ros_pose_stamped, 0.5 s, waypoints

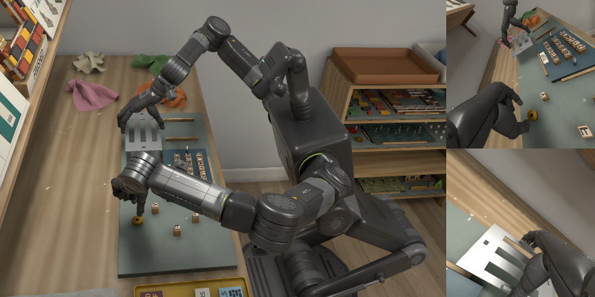R 573 -153 94, 0 0 -100, 100 -1 0, 96, tips 8 -18 119, 22 104 123, 4 104 122, -14 104 119, -28 113 96. L 597 185 82, 0 1 -100, -26 97 1, 21, tips 15 -22 124, 15 -71 126, 6 -44 74, -10 -40 66, -22 -39 60. Base. Camera 592 1049 894, -19 -79 -58, -98 18 8
right_pose: {position: {x: 0.5728, y: -0.1532, z: 0.0936}, orientation: {x: 0.710, y: 0.705, z: -0.001, w: 0.001}}
right_gripper: {position: 0.0960}
right_thumb: {thumb_x: 0.0081, thumb_y: -0.0181, thumb_z: 0.1194}
right_index: {index_x: 0.0220, index_y: 0.1044, index_z: 0.1225}
right_middle: {middle_x: 0.0039, middle_y: 0.1045, middle_z: 0.1217}
right_ring: {ring_x: -0.0136, ring_y: 0.1035, ring_z: 0.1191}
right_little: {little_x: -0.0281, little_y: 0.1134, little_z: 0.0957}
left_pose: {position: {x: 0.5971, y: 0.1849, z: 0.0824}, orientation: {x: -0.132, y: 0.991, z: 0.003, w: 0.000}}
left_gripper: {position: 0.0206}
left_thumb: {thumb_x: 0.0150, thumb_y: -0.0220, thumb_z: 0.1241}
left_index: {index_x: 0.0151, index_y: -0.0715, index_z: 0.1256}
left_middle: {middle_x: 0.0063, middle_y: -0.0438, middle_z: 0.0740}
left_ring: {ring_x: -0.0101, ring_y: -0.0399, ring_z: 0.0660}
left_little: {little_x: -0.0217, little_y: -0.0393, little_z: 0.0595}
base: {forward: 0.0000, left: 0.0000, turn_left: 0.000}

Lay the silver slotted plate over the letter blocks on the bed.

right_pose: {position: {x: 0.4654, y: -0.0273, z: 0.0956}, orientation: {x: 0.712, y: 0.702, z: -0.001, w: 0.002}}
right_gripper: {position: 0.0926}
right_thumb: {thumb_x: 0.0066, thumb_y: -0.0149, thumb_z: 0.1205}
right_index: {index_x: 0.0220, index_y: 0.1009, index_z: 0.1234}
right_middle: {middle_x: 0.0039, middle_y: 0.1018, middle_z: 0.1222}
right_ring: {ring_x: -0.0135, ring_y: 0.0987, ring_z: 0.1201}
right_little: {little_x: -0.0285, little_y: 0.1154, little_z: 0.0941}
left_pose: {position: {x: 0.5968, y: 0.1853, z: 0.0823}, orientation: {x: -0.132, y: 0.991, z: 0.002, w: 0.000}}
left_gripper: {position: 0.0210}
left_thumb: {thumb_x: 0.0152, thumb_y: -0.0228, thumb_z: 0.1242}
left_index: {index_x: 0.0146, index_y: -0.0711, index_z: 0.1255}
left_middle: {middle_x: 0.0062, middle_y: -0.0439, middle_z: 0.0742}
left_ring: {ring_x: -0.0101, ring_y: -0.0400, ring_z: 0.0658}
left_little: {little_x: -0.0215, little_y: -0.0395, little_z: 0.0593}
base: {forward: -0.0001, left: 0.0000, turn_left: 0.000}
